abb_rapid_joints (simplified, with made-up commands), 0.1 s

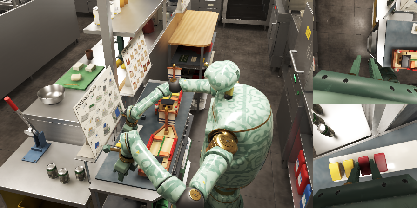R joints 87 16 -105 66 93 -73 85, 613 -111 916, 31 -3 -95, -11 -99 0, 28. L joints 114 80 -89 113 133 -114 62, 424 399 1177, 25 -5 -97, -18 -98 0, 24. Torso joints 380. Base. Camera 69 1137 2081, 22 -79 -57, -97 -26 -2
T_ROB_R: MoveAbsJ [86.6,15.5,-104.8,65.6,92.7,-73.3,85.0], v10, fine, tool0;
T_ROB_R: g_MoveTo 27.9;
T_ROB_L: MoveAbsJ [114.3,79.6,-88.9,113.2,133.2,-114.4,61.9], v10, fine, tool0;
T_ROB_L: g_MoveTo 24.0;
Set_torso [380.2];
Set_base [0.0,0.0,0.0];

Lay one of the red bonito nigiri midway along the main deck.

T_ROB_R: MoveAbsJ [86.6,15.5,-104.8,65.7,92.8,-73.5,85.1], v10, fine, tool0;
T_ROB_R: g_MoveTo 24.9;
Set_base [0.0,0.1,0.0];
